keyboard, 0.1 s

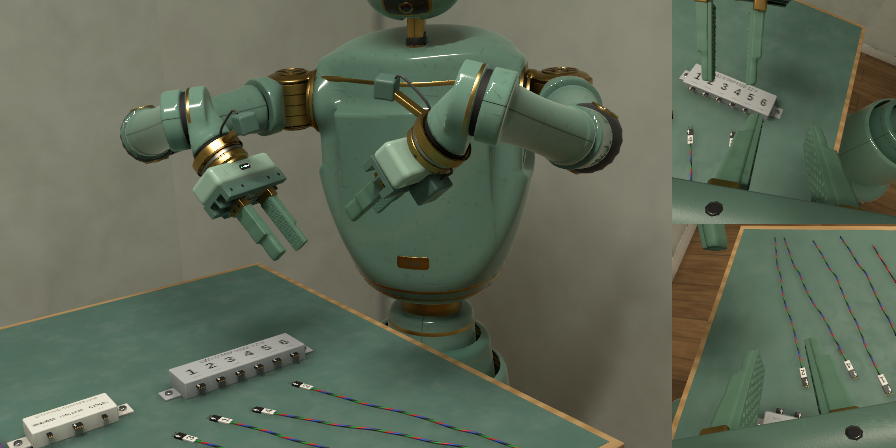R -73 294 925, 59 71 -40, -56 0 -83, 34. L 30 246 915, -55 64 53, 69 0 73, 34. Camera 483, -1 28 96, 100 3 0

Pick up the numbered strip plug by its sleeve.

R> f9 L> f9 s1
